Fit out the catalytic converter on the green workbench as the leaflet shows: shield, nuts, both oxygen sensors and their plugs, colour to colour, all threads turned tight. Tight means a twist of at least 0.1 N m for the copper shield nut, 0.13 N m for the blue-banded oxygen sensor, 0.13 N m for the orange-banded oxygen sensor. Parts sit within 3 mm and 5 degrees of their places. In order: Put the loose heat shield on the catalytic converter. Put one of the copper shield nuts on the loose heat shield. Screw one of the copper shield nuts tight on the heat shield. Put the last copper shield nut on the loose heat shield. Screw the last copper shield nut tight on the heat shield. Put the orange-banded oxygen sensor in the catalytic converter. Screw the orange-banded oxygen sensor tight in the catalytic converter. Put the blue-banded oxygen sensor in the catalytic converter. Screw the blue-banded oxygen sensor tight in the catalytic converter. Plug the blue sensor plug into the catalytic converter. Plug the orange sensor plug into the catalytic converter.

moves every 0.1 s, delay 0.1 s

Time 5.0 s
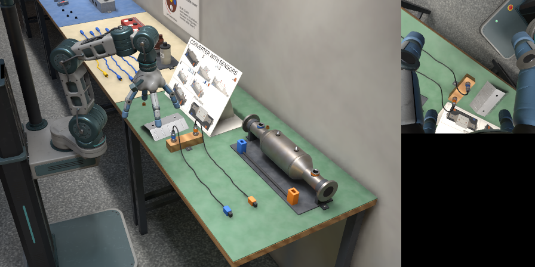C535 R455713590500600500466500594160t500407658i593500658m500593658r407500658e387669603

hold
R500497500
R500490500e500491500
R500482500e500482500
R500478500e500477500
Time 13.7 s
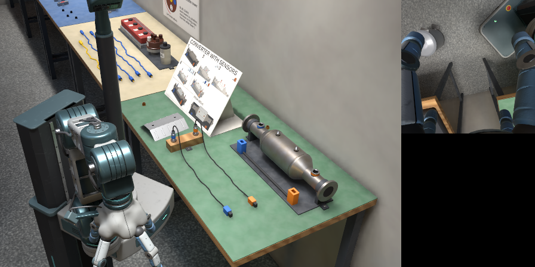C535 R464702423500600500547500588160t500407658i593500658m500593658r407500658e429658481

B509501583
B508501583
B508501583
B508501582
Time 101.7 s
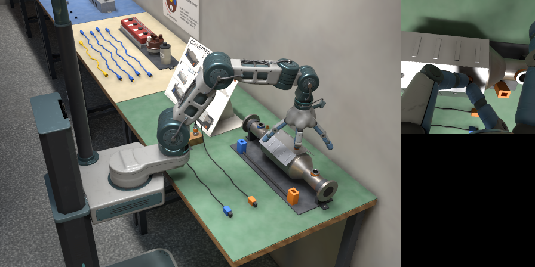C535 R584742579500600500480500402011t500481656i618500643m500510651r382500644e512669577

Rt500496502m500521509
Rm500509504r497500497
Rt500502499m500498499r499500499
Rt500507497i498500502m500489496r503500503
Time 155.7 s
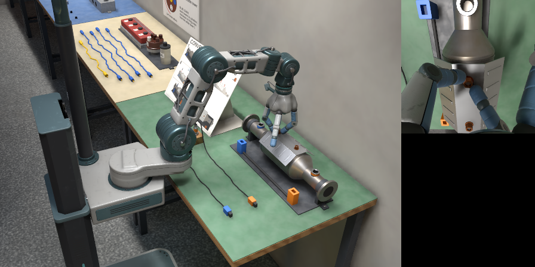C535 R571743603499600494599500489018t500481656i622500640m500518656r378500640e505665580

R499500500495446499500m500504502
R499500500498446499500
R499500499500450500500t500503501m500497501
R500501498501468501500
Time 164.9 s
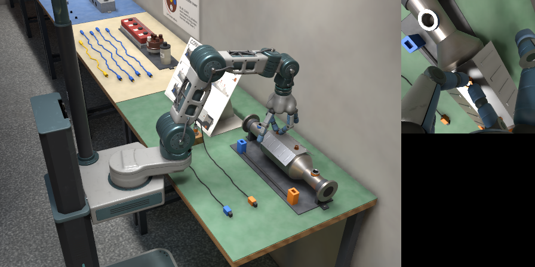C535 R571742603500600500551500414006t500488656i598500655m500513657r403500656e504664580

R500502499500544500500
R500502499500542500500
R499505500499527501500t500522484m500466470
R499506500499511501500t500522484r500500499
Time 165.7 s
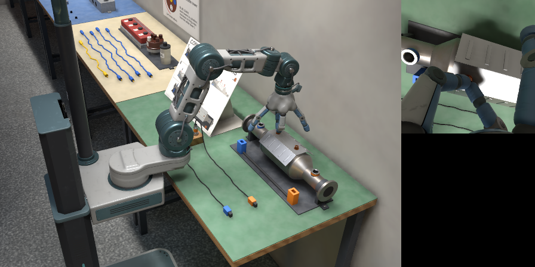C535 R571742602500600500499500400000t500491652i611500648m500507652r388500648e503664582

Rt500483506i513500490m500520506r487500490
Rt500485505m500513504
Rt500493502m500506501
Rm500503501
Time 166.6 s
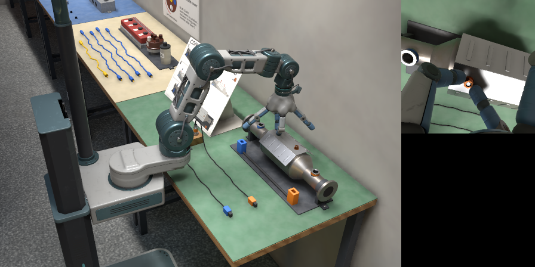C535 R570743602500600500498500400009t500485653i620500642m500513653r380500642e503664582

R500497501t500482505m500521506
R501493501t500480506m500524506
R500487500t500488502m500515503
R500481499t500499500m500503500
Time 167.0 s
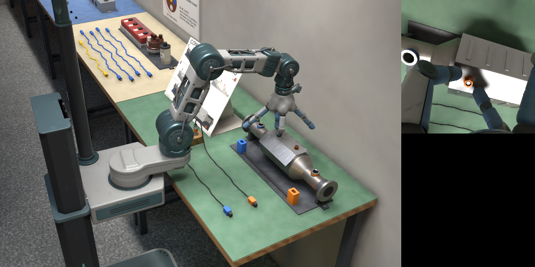C535 R571741603500600500498500400044t500468659i623500638m500531658r377500639e503664582

R500480499t500503499m500497499
R500485500t500503499m500496499
R500491500
hold
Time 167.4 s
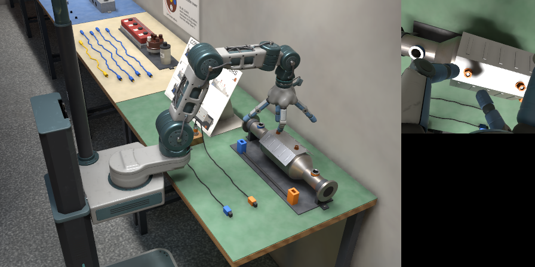C535 R571734602500600500498500400042t500470658i624500638m500531658r376500638e502663582

R500499500t500501500
hold
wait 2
Rt500491503i496500504m500509503r504500503
Rt500470506i487500511m500529506r513500510
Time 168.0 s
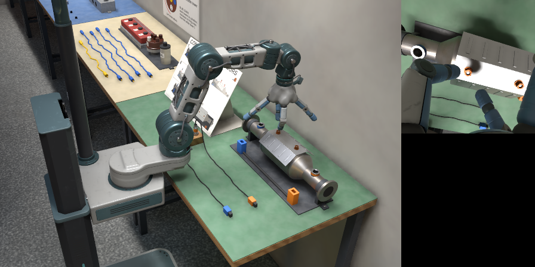C535 R571733602500600500498500400043t500469658i623500638m500531658r377500639e502663582

Rt500452504i476500517m500550503r523500516
Rt500450498i474500516m500554497r526500516
Rt500463494i480500511m500540494r520500511
hold
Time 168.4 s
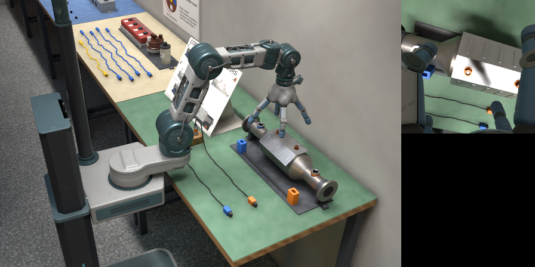C535 R571733602500600500498500400151t500414660i598500656m500585660r402500656e502663582

hold
hold
R497499501500499500500t500505499i493500500m500495499r507500500
R494498503500497500500t500512500i487500500m500489500r512500500
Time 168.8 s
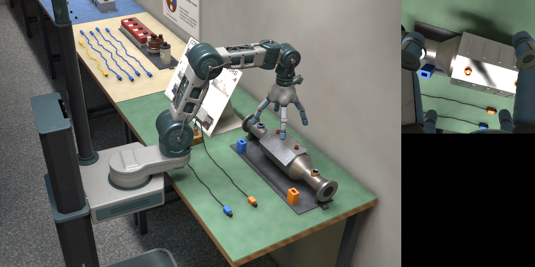C535 R570733602500600500499500400160t500408658i593500658m500592658r407500658e502663582

R488498505500491500500m500489500r512500500
R483498507500486500500t500511500i489500500m500489500r511500500
R478499509500480500500t500511500i489500500m500489500r511500500
R475499511500475500500t500511500i489500500m500489500r511500500
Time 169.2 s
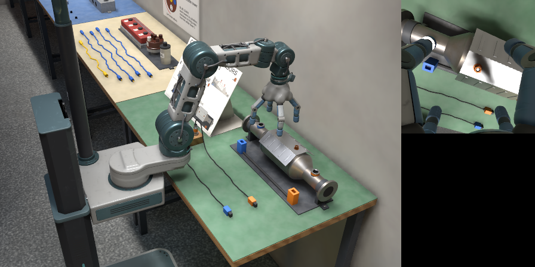C535 R564733605500600500518500402136t500423658i578500658m500578658r422500658e496661581

R474500511500473500500t500511500i489500500m500489500r511500500
R474501511500472501500t500511500i489500500m500489500r511500500e484495492
R474502511500471501500t500511500i489500500m500489500r511500500
R474503510500471501500t500511500i489500500m500489500r511500500
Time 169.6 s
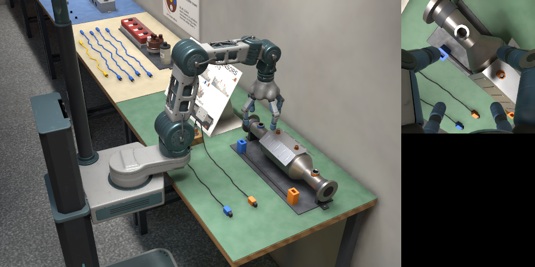C535 R553733610500600500556499417109t500437658i565500658m500565658r435500658e488659579

R473503511500471501500t500511500i489500500m500489500r511500500
R473503512500471501500t500511500i489500500m500489500r511500500
R474503511501471500500t500512500i489500500m500489500r512500500
R474504511501471500500t500512500i488500500m500488500r512500500
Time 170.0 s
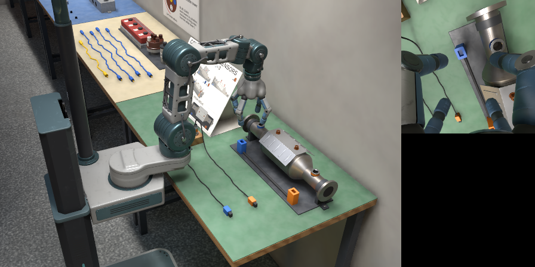C535 R542735615501600500586500448083t500451658i553500658m500553658r447500658e481657576

R473504511500472501500t500513500i488500500m500488500r512500500
R474504511500472501500t500508499i487500499m500487499r513500499
R474504511500471501500t500506499i488500499m500488499r508500499
R474504510500471500500t500504500i494500500m500494500r506500500
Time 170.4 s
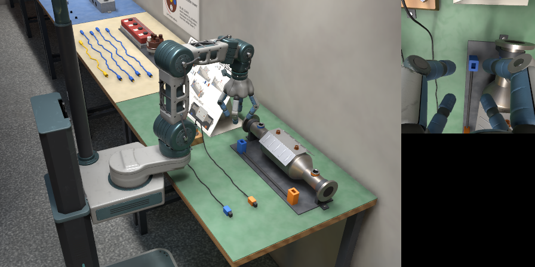C535 R530736620500600500599500488057t500463657i539500657m500539658r461500657e476657574

R474505511500471500500t500501500i499500500m500499500r501500500
R474505511500471501500t500508497i488500496m500488496r513500496
R474504511500471501500t500501500i498500500m500498500r503500500
R474505511500471500500t500507498i488500497m500488497r511500497
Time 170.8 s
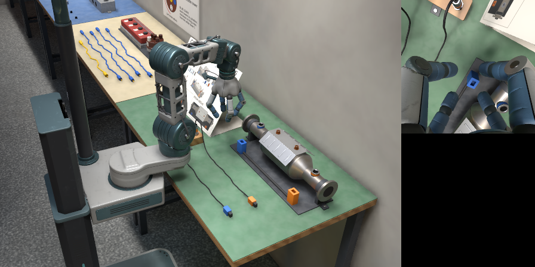C535 R519738624500600500595500530043t500469656i531500656m500531656r469500656e473657571

R474505511500471500500t500497502i504500502m500504502r497500502
R474506511500472501500
R474506511500472501500
R474506511500471500500
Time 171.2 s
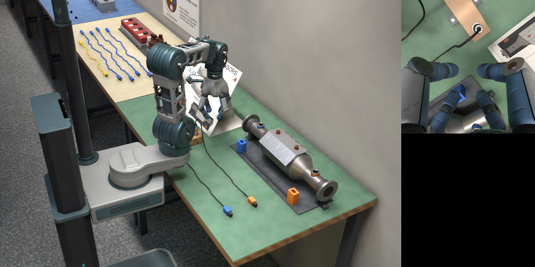C535 R509741629500600500574500567048t500466658i533500657m500533657r467500657e472657570

R474507510500471500500
R475508510500472501500r499500500
R477511510500476501500
R479514509500480500500
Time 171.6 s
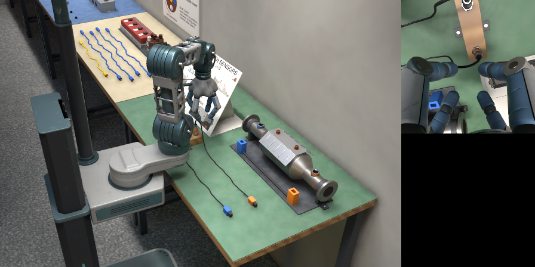C535 R498744634500600500542500591050t500466658i534500658m500534658r466500658e472658570

R484520507500486500500
R489526504500492500500
R494530502
R497531501501499500500
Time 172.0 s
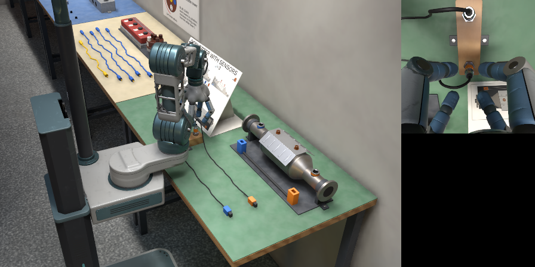C535 R493755636500600499529500596050t500466658i534500658m500534658r466500658e473657575

R499527500
R500521500
R500513500
R500508500
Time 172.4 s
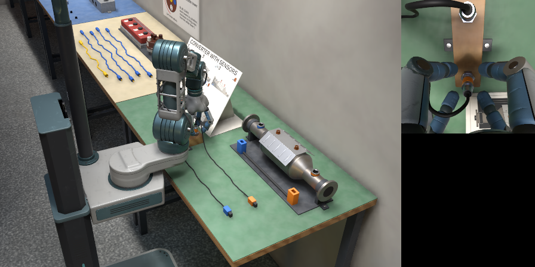C535 R493764636500600500529500596050t500466658i534500658m500534658r466500658e474657580

hold
hold
hold
Rt500506500i495500500m500494500r505500500
hold
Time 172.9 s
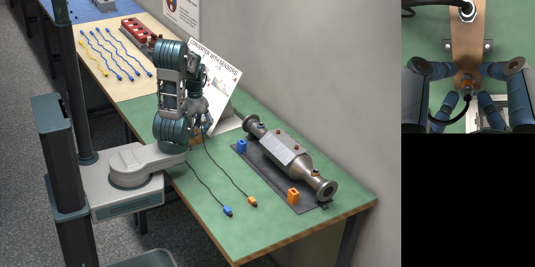C535 R493765636500600500529500596050t500466658i534500658m500534658r466500658e475657580

Rt500506500i494500500r505500500
Rt500506500i494500500m500494500r505500500
Rt500506500i495500500m500494500r505500500
Rt500506500i494500500r505500500
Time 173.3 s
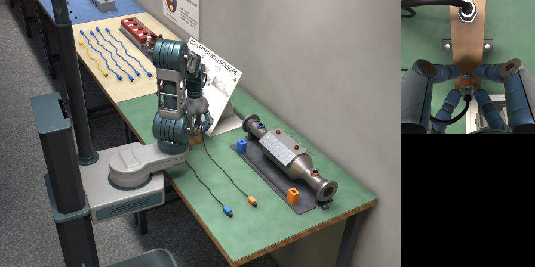C535 R493765636500600500529500596035t500474658i528500658m500527658r472500658e475657580

Rt500506500i494500500m500494500r505500500
Rt500506500i494500500m500494500r505500500
Rt500506500i494500500m500494500r505500500
Rt500506500i494500500m500494500r505500500
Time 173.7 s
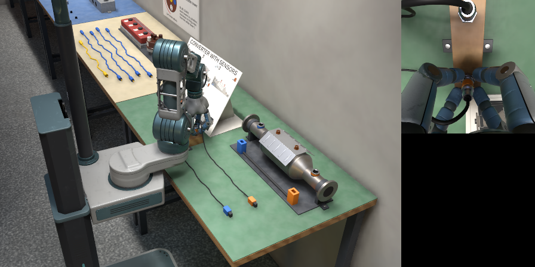C535 R493765636500600500529500596020t500481658i521500658m500521658r477500658e475657580

Rt500506500i494500500m500494500r505500500
Rt500501500i494500500m500494500r505500500
Rt500500499i494500500m500499499r506500500
Rt500504498i498500499m500496498r502500499
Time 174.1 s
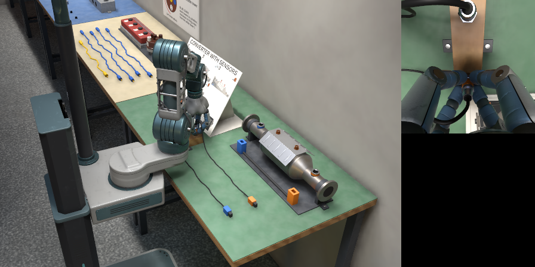C535 R493765636500600500529500596014t500484659i515500658m500517659r482500658e475657580

Rt500509496i493500496m500491495r507500496
Rt500512495i488500493m500485493r513500493
Rt500513494i484500491m500481491r516500491
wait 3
R500497500
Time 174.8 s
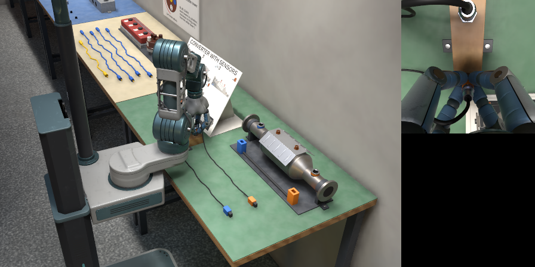C535 R493765636500600500529500596011t500486658i514500657m500516658r483500657e475657580

R500493499
R500487498
R501483496
R505479489
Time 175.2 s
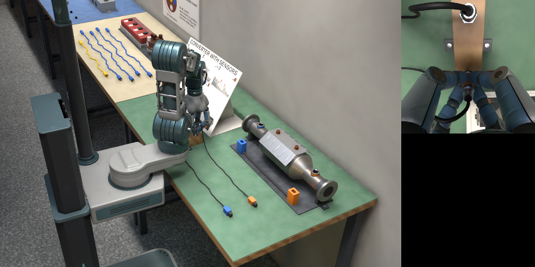C535 R493760635500600500529499596011t500486658i514500657m500516658r483500657e473657576

R509477482
R517478472
R524481466
R531484463
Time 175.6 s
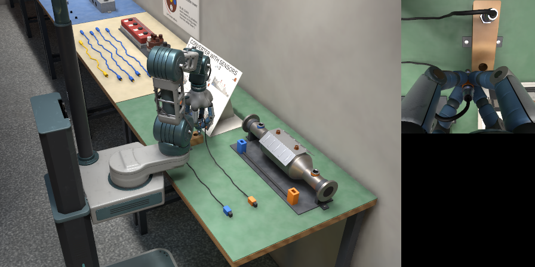C535 R499751625500600501529499596011t500486658i514500657m500516658r483500657e471658564

R535486462
R538488462
R540489463499500500500
R541490464
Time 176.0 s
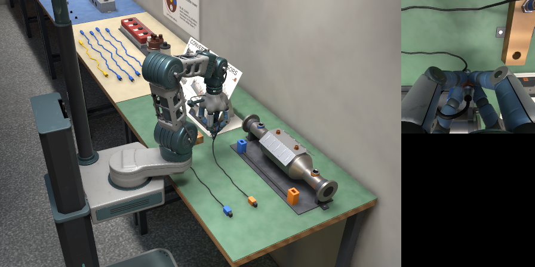C535 R515746608500600501529499596011t500486658i514500657m500516658r483500657e470658556

R542490465
R542491466
R543491466
R543491466
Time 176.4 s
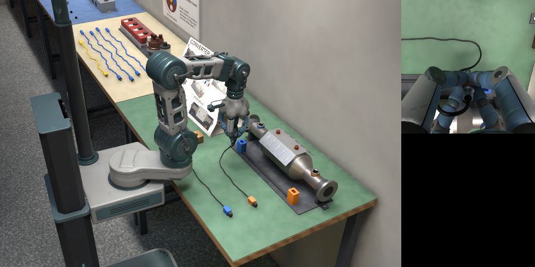C535 R532742594499600500529500596011t500486658i514500657m500516658r483500657e475657556

R543491466
R544492467
R545492468
R545493469
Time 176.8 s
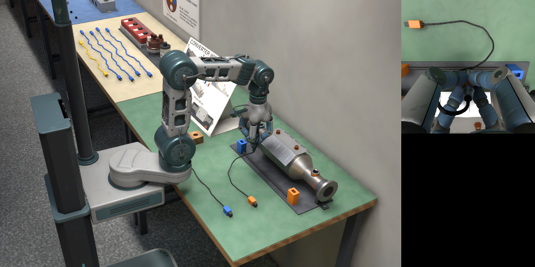C535 R551738579499600500529500596011t500486658i514500657m500516658r483500657e485658555

R545493469
R545493469
R546493470
R547494472
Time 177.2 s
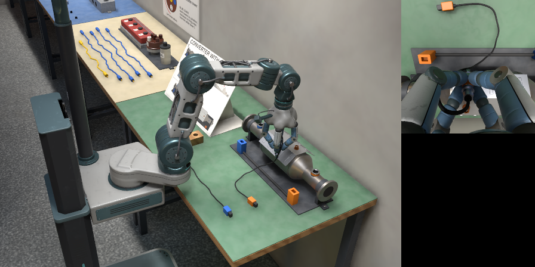C535 R570735566499600500529500596011t500486658i514500657m500516658r483500657e499661554

R548495474
R547497478
R543500483
R534504489
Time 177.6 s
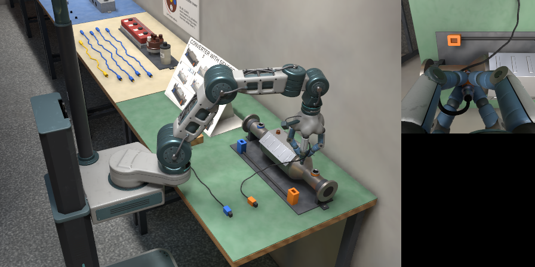C535 R589734556499600500529500596011t500486658i514500657m500516658r483500657e517671553

R525508494
R515510498
R507512501
R502512501
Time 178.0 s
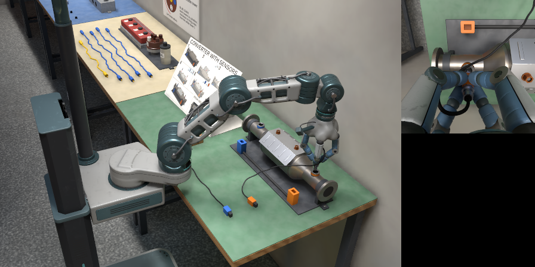C535 R596738554500600500529500596011t500486658i514500657m500516658r483500657e524677553

R500511501
R500510500
R500509500
R500508500
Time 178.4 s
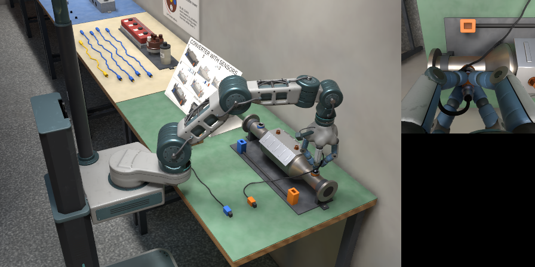C535 R596743554500600500529500596011t500486658i514500657m500516658r483500657e524677553

R500506501
R500504501
R500502500
hold
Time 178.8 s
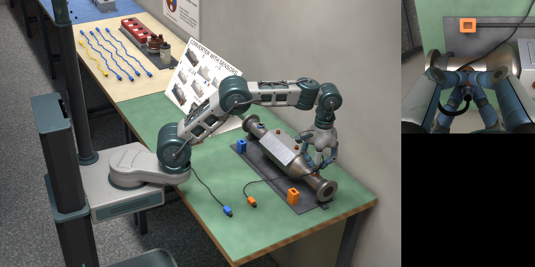C535 R596745554500600500529500596011t500486658i514500657m500516658r483500657e524677553

hold
R501500500500508500500
R501501501500518500500
R502501501500532500500
R502501500500545500500
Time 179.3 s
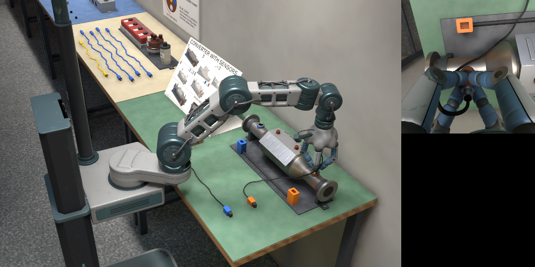C535 R596745554500600500545500589011t500486658i514500657m500516658r483500657e524677553

R501501500500552500500
R501500500500554500500
R501500499500554500500e501501502
R501500499500554500500
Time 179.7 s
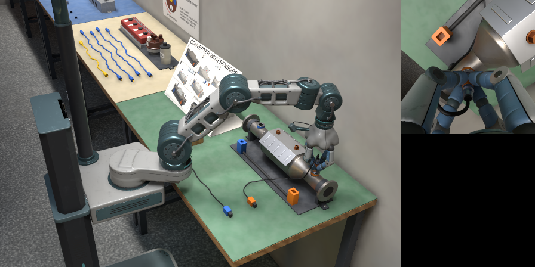C535 R596745554500600500593500536011t500486658i514500657m500516658r483500657e525677555

R501500499500553500500
R501500499500553500500
R501500499500553500500
R500500499500553500500
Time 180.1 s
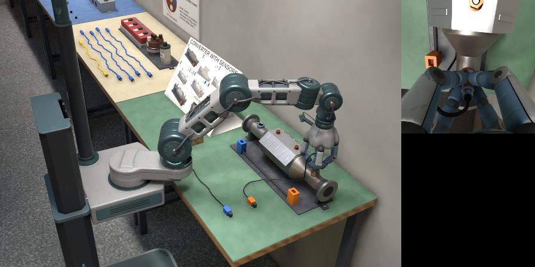C535 R597745554500600500592500460011t500486658i514500657m500516658r483500657e525677557

R500500499500554500500
R500500499500554500500
R499500499500553500500
R499500499499553500500
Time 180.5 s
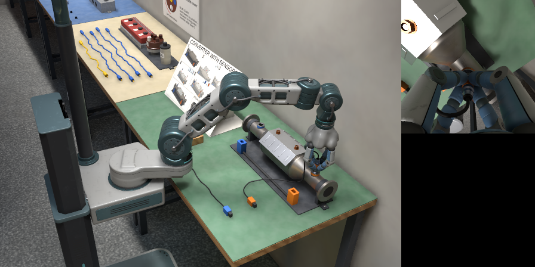C535 R597745554500600500538500407011t500486658i514500657m500516658r483500657e525677560

R499500499500553500500
R499500499500553500500
R499500499500553501500
R498500500500553501500
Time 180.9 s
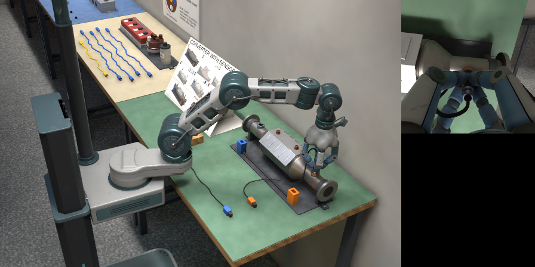C535 R597745554500600500463500407011t500486658i514500657m500516658r483500657e525678562

R498500500500553500500
R498500500500550500500
R498500500500532500500
hold
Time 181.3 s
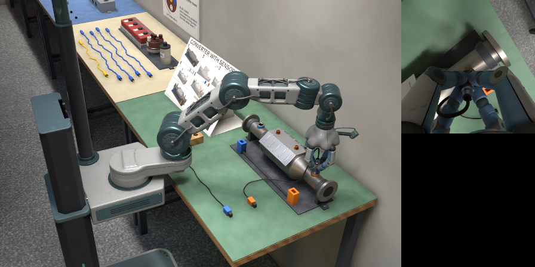C535 R597745554500600500411500455011t500486658i514500657m500516658r483500657e525679563

hold
R499500501500500501500
hold
hold
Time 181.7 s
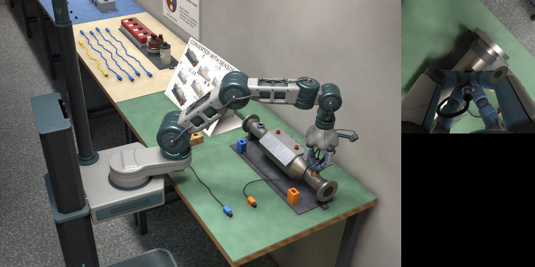C535 R597745554500600500408500460011t500486658i514500657m500516658r483500657e525679563

R498500501500499500500
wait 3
Rt500510494i487500492m500485491r513500493
Rt500503497i496500496m500494495r505500496
Rt500494499i506500499m500504498r497500499
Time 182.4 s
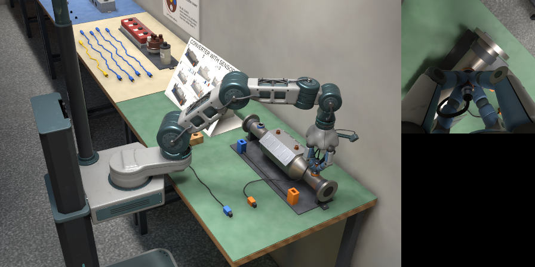C535 R597745554500600500408500460011t500486658i514500657m500516658r483500657e525679564

Rt500491500i509500501m500507500r494500501
R499499501t500491500i510500501m500508500r493500501
Ri507500501m500506501r495500501
Rt500499500i502500500m500502500
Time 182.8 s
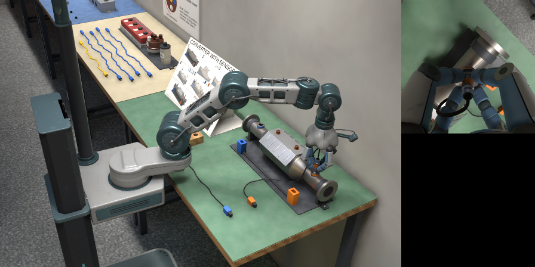C535 R597745554500600500409500459027t500477657i523500658m500523657r478500657e525679564

hold
R500500500500496500500
R500500500500488500500
R500500500500474500500
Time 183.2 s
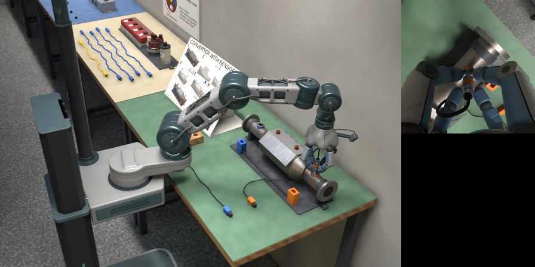C535 R597745554500600500410500455028t500476657i524500657m500524657r476500657e525679563

R500500500500458500500
R500500500500448500500
R500500500500444500500
R500499500500443500500
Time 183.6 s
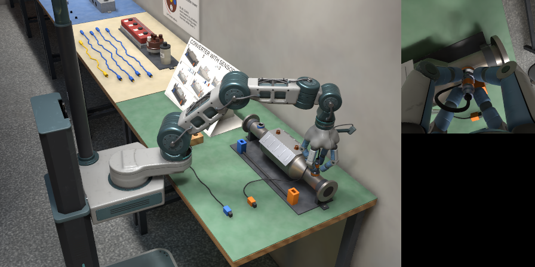C535 R597745554500600500453500412028t500477657i524500657m500524657r476500658e525678562

R500500500500443500500
R500500499500444500500
R500500500501444500500
R500500500501443500500
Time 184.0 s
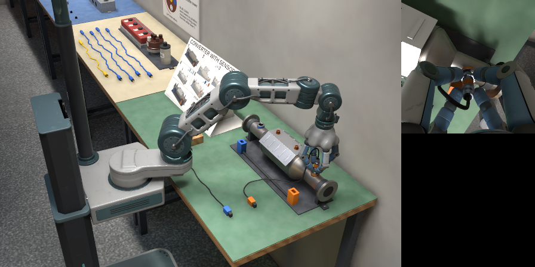C535 R597745554500600500533500406028t500477657i524500657m500524657r476500658e525677560

R500500500500443500500
R500500500500443500500
R500499500500444500500
R500500499500444500500
